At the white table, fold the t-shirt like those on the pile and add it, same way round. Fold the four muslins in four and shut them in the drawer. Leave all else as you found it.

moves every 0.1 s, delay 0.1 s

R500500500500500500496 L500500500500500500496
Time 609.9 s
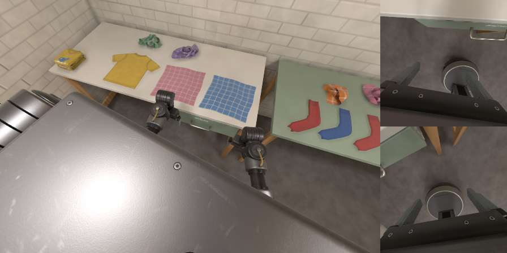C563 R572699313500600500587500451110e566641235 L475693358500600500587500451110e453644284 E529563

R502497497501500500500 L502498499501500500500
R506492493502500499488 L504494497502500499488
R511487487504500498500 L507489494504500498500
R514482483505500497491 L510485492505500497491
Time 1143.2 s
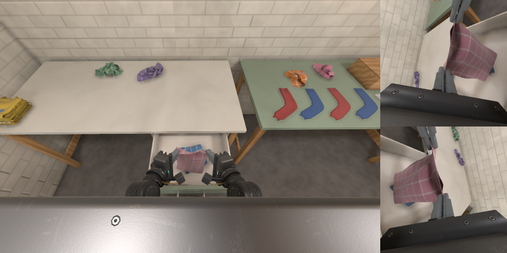C557 R523640310463547580500414551002e589642220 L492639310538548579500586448002e427644221 E500557

hold
hold
hold
hold
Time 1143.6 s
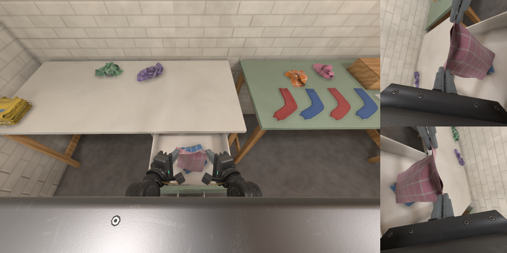C557 R523640310463547580500414551002e589642220 L492639310538548579500586448002e427644221 E500557

R500502501499499500500 L501503499500498501500
R501504501499498499500 L501507498499495501500
R501506502499496499500 L502511498499492502500
R501508504498495499500 L502512499499491502500
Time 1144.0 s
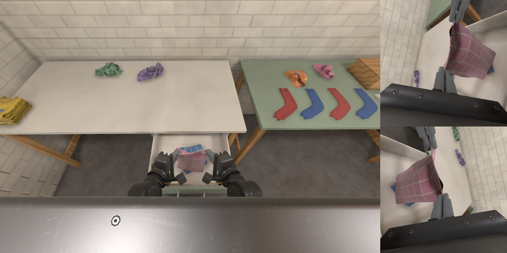C557 R523641310462548579499415552002e594642224 L492641309534549580501585448002e433643217 E500557

R501511508 L501514502498492502500
R501513510498500499500 L500513507498494502500
R500513512498501499500 L499513511498496502500
R499512512498501499500 L499512513498497502500
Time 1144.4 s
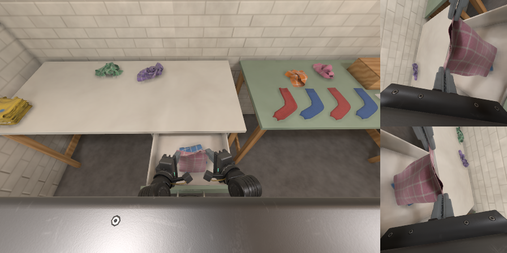C557 R523645313460551576496416554002e600641233 L492647311524551582504584446002e439643216 E500557

R500511512498501499500 L500511514498497502500
R500511513498502499500 L501511514498498502500
R500511513498502499500 L501511513498498502500
R500510513498502499500 L499510513498498502500e502503516
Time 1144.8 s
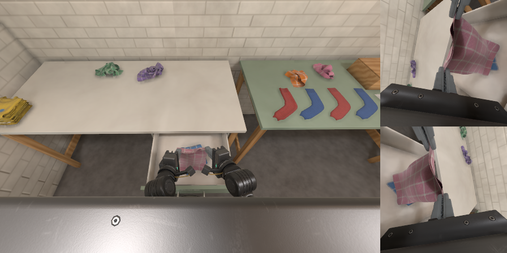C557 R523650318462553576496417556002e601641238 L492651316519554582504583444002e442644220 E500557

R500510513498502499500 L499510513498498501500e502503516
R500511513498502498500 L500510514497498501500
R500510513498502498500 L500511514497498502500
R500510513498502499500 L500510513498499502500
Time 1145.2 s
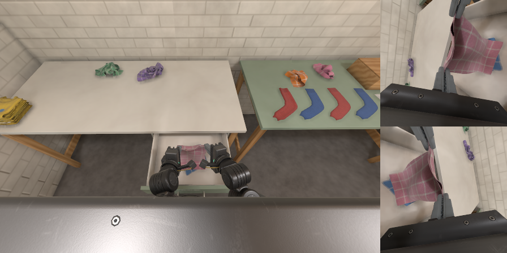C557 R523654324465556575496419558002e601641243 L492655322516557581504581442002e444645226 E500557

R500511512498502499500 L499511512498499501500
R500511512498502499500 L499511513498499501500
R500511512498502499500 L500511513497499501500
R500511512497501499500e503497515 L500511513497499501500
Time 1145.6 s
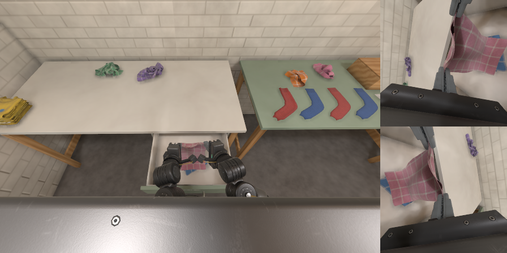C557 R523659329468558575497421561002e600641248 L492660327513559579503580440002e444646231 E500557

R500512512497501499500e503496516 L500512512497499501500
R501512511497501499500e502497514 L500512512
R500512511497501499500e500498511 L500512512497500500500
R500511511498501499500e499498510 L500512512497500501500
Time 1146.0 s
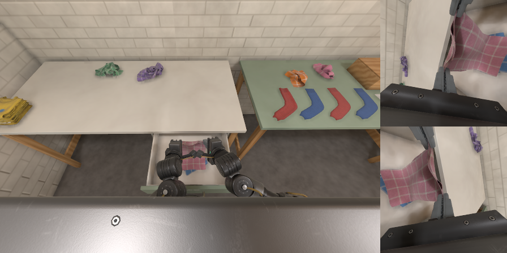C557 R523664334471562573497423564002e601640254 L492665333511562577503578437002e444646236 E500557

R499512511498502499500 L500512512497499501500
R500513511497502499500 L500512511497499501500
R500512511497501499500 L500512511
R501512511497501499500 L500512511498500500500
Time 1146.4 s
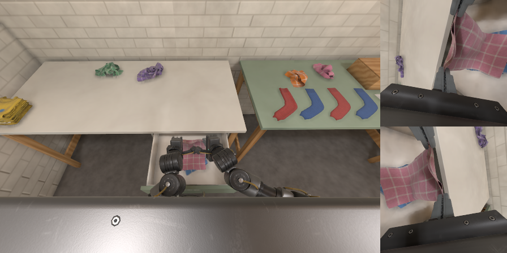C557 R523670339474565571497426567002e599639258 L492671338510566574503575433002e444646242 E500557

R500513510 L499513511497500500500
R500513511498501500500 L500513511497500500500
R500513511497500500500 L500513511498500500500
R500513511497500500500 L500513511498500500500
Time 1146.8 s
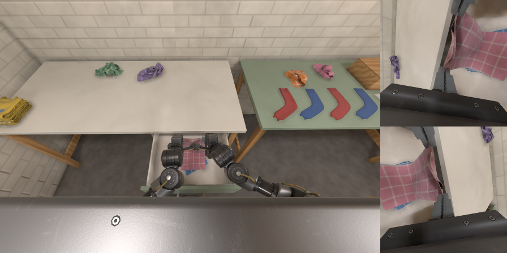C557 R523674343475567570497427569002e599639260 L492676342509568572503573431002e444646245 E500557

R500513510497500500500 L500513510497500500500
R500514510 L500513510
R500514510498500500500 L500513510498500500500
R500514509498500500500 L500514509498500500500
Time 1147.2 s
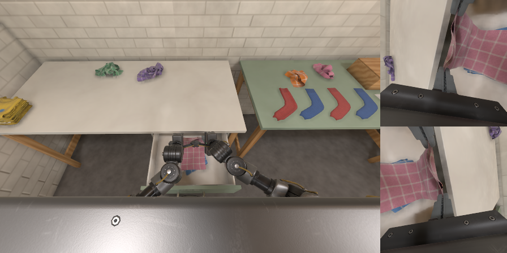C557 R523681348475570567497430572002e596639263 L492682347509571570503570429002e444645249 E500557

R500514508498500500500 L500514508497501500500
R500514507498500500500 L500515507
R500514506498500500500 L500514506498500499500
R500513505 L501514504
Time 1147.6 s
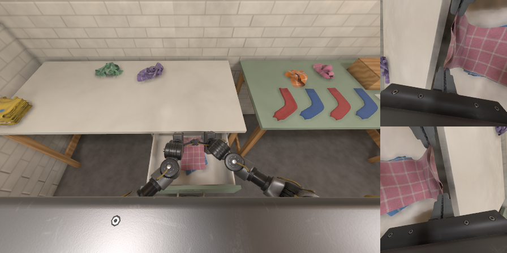C557 R523686351475572565497432573002e594640264 L492687350509573568502568427002e445645251 E500557

R500511503499500500500 L500511504
R500508502 L500508502
R500505501 L500504501
hold
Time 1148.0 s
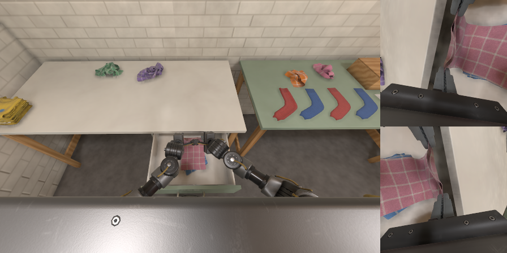C557 R523691353475572564497433574002e592640265 L492693352510573567503567426002e446645252 E500557

hold
hold
R500501497499500500500 L499501498499500500500
R500503495 L499503495
R501505492499500500500 L500505492498500500500
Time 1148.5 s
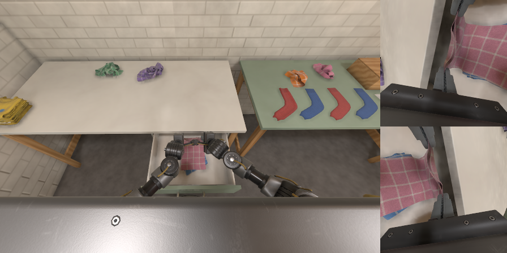C557 R523691353475573564497433575002e592640265 L492693352510574567503567426002e446645252 E500557

R501507490498500500500 L500507490
R500508489498500500500 L500508489498501500500
R500509488498500500500 L500509488497501500500
R500509488498501500500 L501508488497501500500
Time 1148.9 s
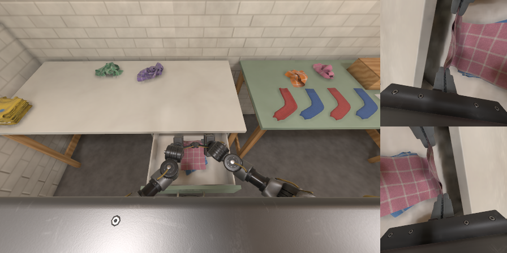C557 R523694349475574562497435576002e593640263 L492695348510575565503565424002e445645250 E500557

R500509488497501500500 L501508488497500500500
R500509488 L501509488497500500500
R501510488497500500500 L501509489
R501510488497500500500 L500509489498501500500
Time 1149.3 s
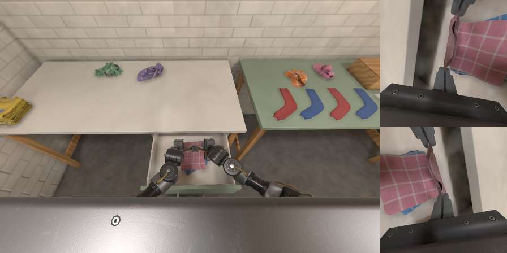C557 R523698344476576560498438578002e593641260 L492699343510578562502562422002e445646247 E500557

R501510489497500500500 L500509488497501500500
R501510489498500500500 L500508489497500500500
R501510489498500499500 L501508489497500500500
R501510488497501499500 L501509489497500500500
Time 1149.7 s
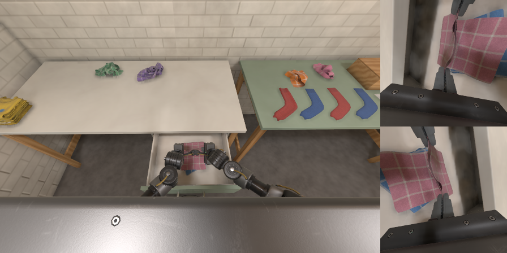C557 R524703339476578557498441580002e593642257 L493703338511580559502559419002e445646244 E500557

R500510488497501500500 L501509488497501500500
R500510488497501500500 L501509488497501500500
R500510488496500500500 L501509488497501500500
R501509488496500500500 L501509489496501500500
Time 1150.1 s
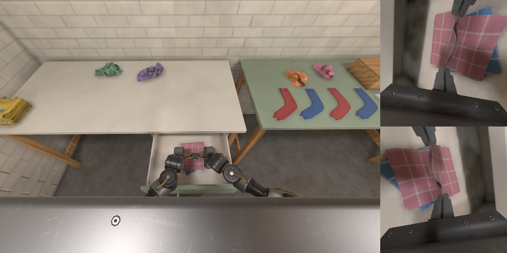C557 R524707334477581554499444583002e593642255 L493706334511582556501556417002e445646242 E500557

R501509487496501500500 L500510489496500500500
R501509487496501500500 L500510489496500500500
R500509487496501500500 L501509487496501500500
R501508487495500500500 L501508487495501500500
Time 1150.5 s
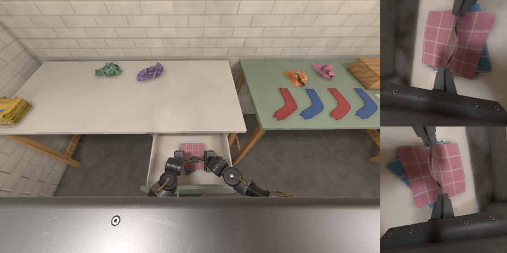C557 R524711329477584549499449586002e592643251 L493711329512586551500551414002e445646239 E500557

R501508486494500500500 L500507486494500500500
R501507486494500500500 L500506487494500500500
R500506487495500500500 L501506487495500500500
R500504490496500500500 L500505490496500500500
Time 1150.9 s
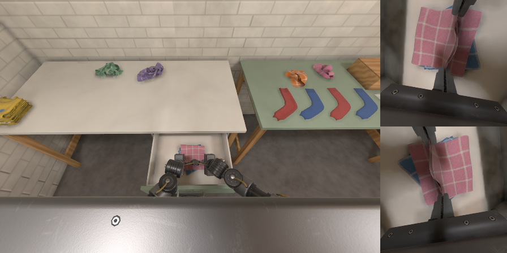C557 R525714323477587544499455589002e592643250 L493714323512589544500545411002e445646238 E500557

R500503492496500500500 L500503492496500500500
L500502496
hold
L500500500
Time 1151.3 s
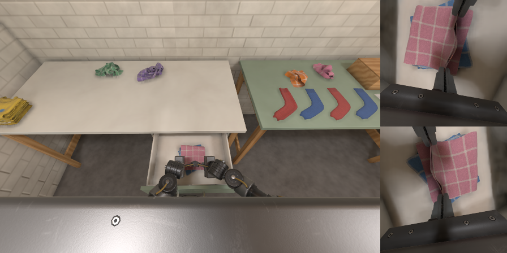C557 R525715320477589539500460592002e592643248 L494715320512591540500540408002e446646237 E500557

hold
hold
hold
R500501498 L500500498
R499501497499500500512 L500501497499500500512
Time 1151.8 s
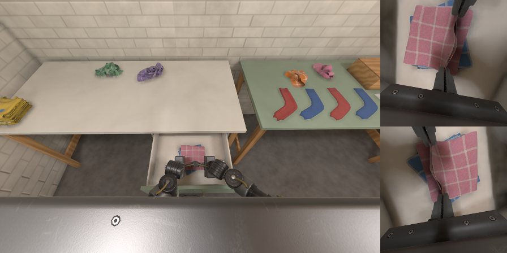C557 R525715320477589539500460592002e592643248 L494715320512591540500540408002e446646237 E500557

R500501496498501500500 L500501497498500500500
R500500497497501500500 L500500498497500500500
R500500498497500500500 L500499498
R499500498497500500500 L500500498498500500500
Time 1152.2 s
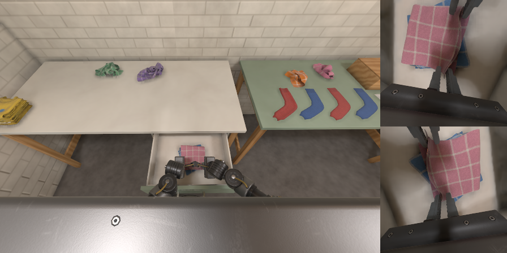C557 R525715319478591536500463593014e591643248 L494715319512592537500537407014e446646237 E500557

R500500497497500500500 L500501496496500500500
R500501495496500500500 L500501495495500500500
R500502495494500500500 L500502494494500500500
R499503493491500500500 L500503492492500500500
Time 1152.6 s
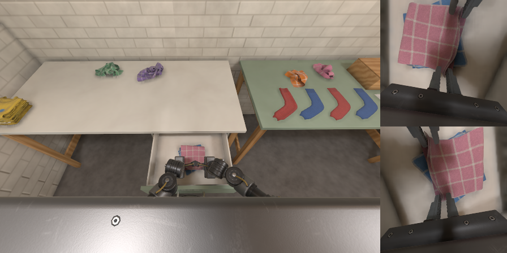C557 R524716317478593531500469595014e589644247 L494716317512594531500531405014e447646237 E500557

R500503490490500500500 L500503491490500500500
R500503488490500500500 L500503489489500499500
R500503488489500499500 L500503488489500499500
R500502488489500499500 L500502488490500499500
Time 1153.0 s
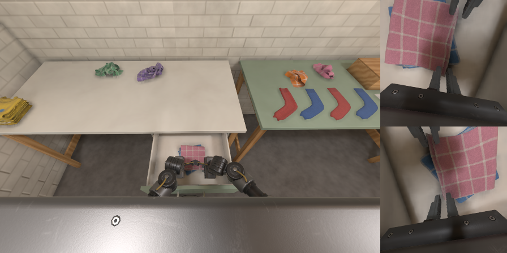C557 R525717313478596519500481598014e585645246 L494717313513597519500519402014e450646237 E500557

R500501492492500499500 L500500492492500499500
R500499496495500499500 L500498496495500499500
R500495500 L500495499
R499491500499500499500 L500491501500500499500
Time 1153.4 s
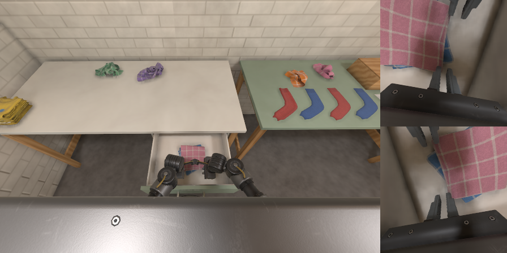C557 R525717310479597509500491600014e577646246 L494716310514599509500509400014e454645237 E500557

R500488500 L500488500
R500485501501500499503 L499485500500500499503
R501480503502501499500 L496480503502499500500
R503474506504503498507 L494474506504498500507
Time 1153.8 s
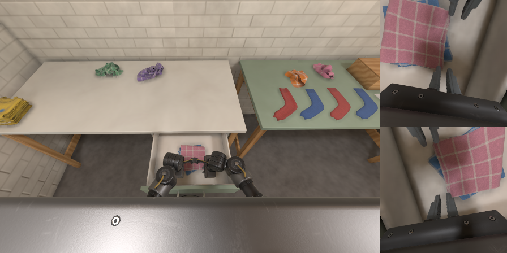C557 R525710311481598510500490599017e574646245 L493710311515598510501510401017e452645236 E500557

R506469508506504498500 L490470508506497500500
R508467509508506498504 L487468510508495500503
R509468510508508498500 L485468510508492499500
R510471510507510499500 L484470510507490499500
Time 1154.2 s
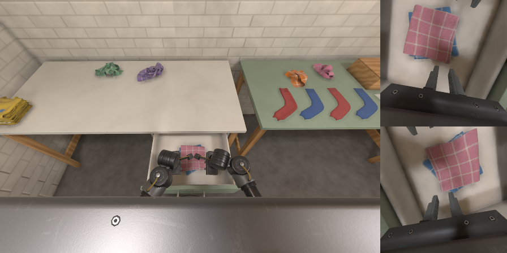C557 R527699314484597520507481598025e573646241 L489699314514597520506519402024e445646236 E500557

R511474509505512501500 L484474509505488498500
R512477508503515503503 L484478508503486497504
R512479507502516504500 L484480507502485496500
R512481506502516504500 L485481507502484496500
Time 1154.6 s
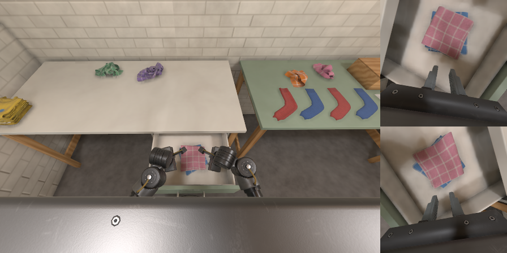C557 R533687318487595529528476593028e570646236 L481687318513595529528525407028e433646239 E500557

R512482506502515503500 L485482506502484496500
R513484506502515503503 L485483506502485497503e474496517
R513484506502516504500 L485484506502485497500e473495519
R513484505502516504500 L485485506502485496500e472494519
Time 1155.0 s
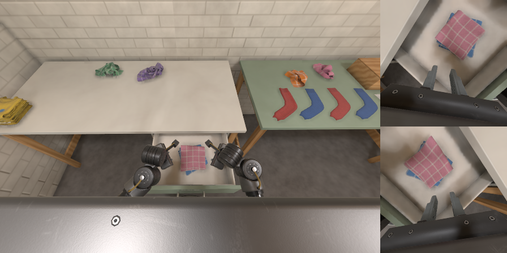C557 R537681320488593534547475585031e568646234 L476680320511593534547526415031e425645243 E500557

R513484505502516503500 L484485505502484496500e471492519
R513484505502515503503 L485484504502484496503
R514484505502515504500 L485483504502485496500
R513483504502515504500 L485483504502485496500
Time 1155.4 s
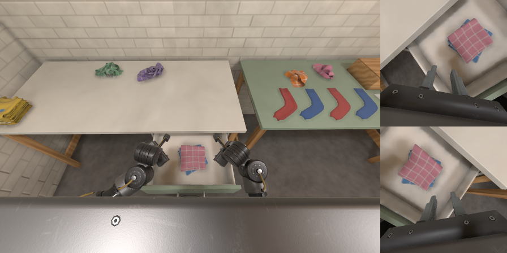C557 R543673322492592539568476569034e567646232 L469673322508591540568525431034e410640253 E500557

R512482503503515505500 L485482503502485495500
R513482504503515505500 L485481503502485494500
R513482504502515506500e484499497 L486481503502485493500
R513481504502515506503e481499499 L486482503502486494503
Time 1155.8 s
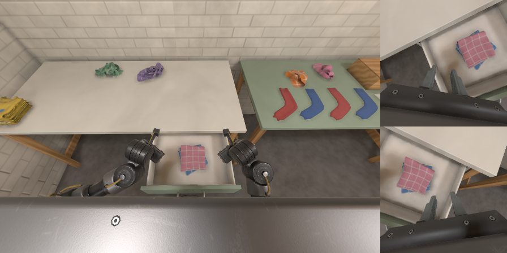C557 R548667324494590544582479554034e566646231 L463666324506590544582521446034e402636258 E500557

R513481503502515506500e485499499 L485483503502486494500
R513481503503515506503 L485482503502485494500
R513482503503514506500 L486482502502485493500
R514482503502514506500 L486481502502485494500
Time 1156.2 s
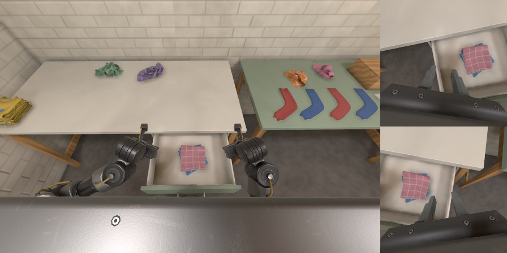C557 R553659325495588548593486534038e559645231 L457659325504588548593514466037e395632260 E500557

R513481502502515506500 L486481503502486494500
R512482502502515506500 L485482503503486494503
R512483502502514506500 L486483503502486494500
R511484502502512505500e502501506 L488484502502487494500
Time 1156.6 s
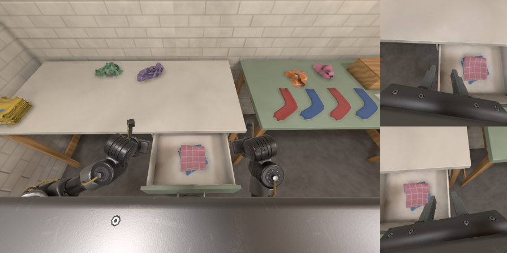C557 R559650326498586551599496511038e555645234 L450650326501586552599505489040e388627262 E500557

R510487501502510504500e510502505 L491487501502490496500
R508491501502508503500e511502503 L493491501501493497500
Re506501502 L497495501
R501498500 L499499501500499499500
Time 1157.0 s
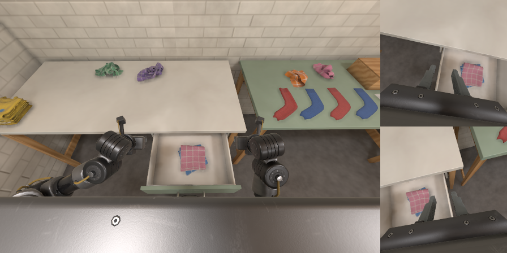C557 R562646327500584553600500500038e558645235 L447646326500585553600500500040e386626263 E500557

hold
L500500500
hold
B500500502
B500500507
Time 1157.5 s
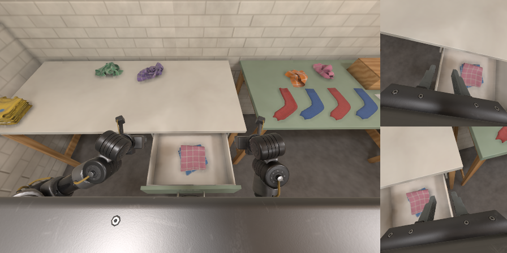C557 R562646327500585553600500500038e558645236 L447646326500585553600500500040e386626263 E500557

B500500514
B500500523
R499500500 L499500499 B500500530
B500500537
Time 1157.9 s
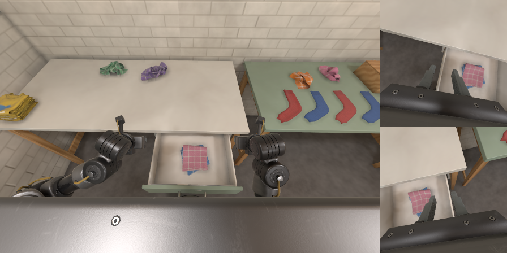C557 R562646327500585553600500500038e558645236 L447646326500585553600500500040e385626261 E500557

B500500544
L499500500500499500500 B500500550
B500500557
R499500500 B500500562
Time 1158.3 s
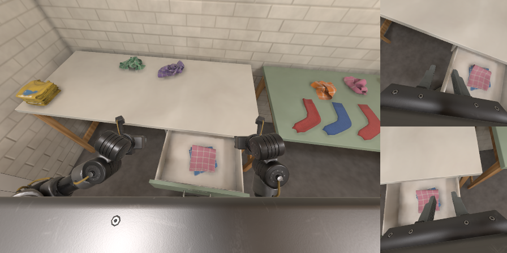C557 R562646327500585553600500500038e558645237 L447646326500585553600500500040e385626260 E500557

B500500566
B500500571
B500500575
R500500500 L500500499 B499500578
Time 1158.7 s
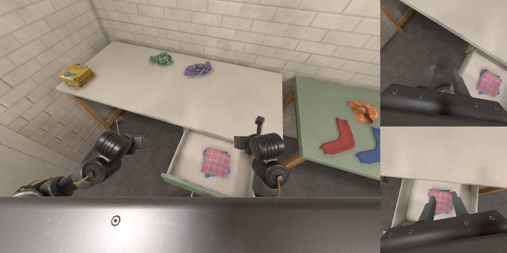C557 R562646327500585553600500500038e558645237 L447646326500585553600500501040e384626259 E500557

B499500579
B500500582
B500500583
B500500584
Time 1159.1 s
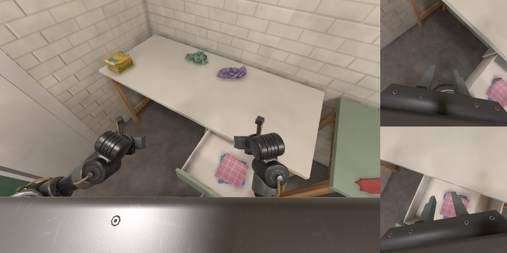C557 R562646327500585553600500500038e558645236 L447646326500585553600500501040e386626262 E500557

B500500584
B500500583
B500500581
B500500579
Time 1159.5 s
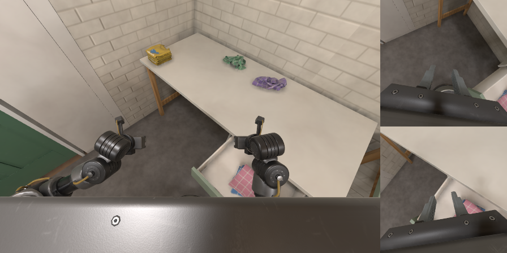C557 R562646327500585553600500500038e558645237 L447646326500585553600500501040e384626259 E500557

B499500576
B499500572
B500500567
B500500562
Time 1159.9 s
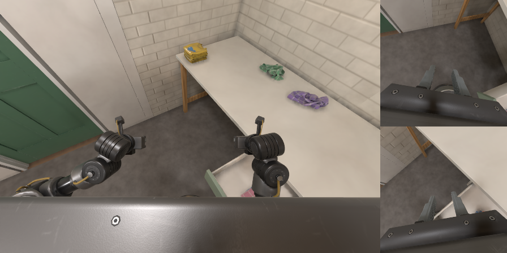C557 R562646327500585553600500500038e558645237 L447646326500585553600500501040e385626259 E500557

B500500556
B500500550
B500500544
B500500537
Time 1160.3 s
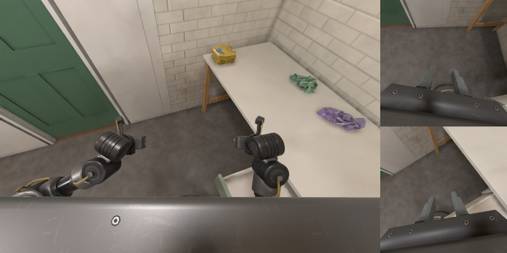C557 R562646327500585553600500500038e558645236 L447646326500585553600500501040e385626260 E500557

R501500500 B500500531
R501500500 L501500501 B500500524
B500500515
R501500499 B500500507
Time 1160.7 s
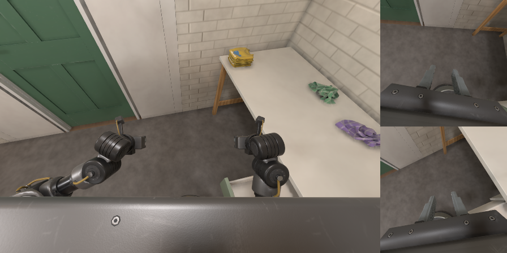C557 R562646327500585553600500500038e558645236 L447646326500585553600500501040e386626262 E500557

L501499500 B504500502
B515500500
B529500499
B543500498
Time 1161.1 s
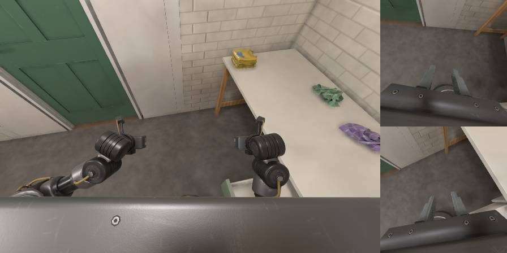C556 R562646327500584554600500500038e558645239 L447645327500584554600500501040e386626267 E500557

L500503506 B553500498
B558500498
B559500498
B557500498
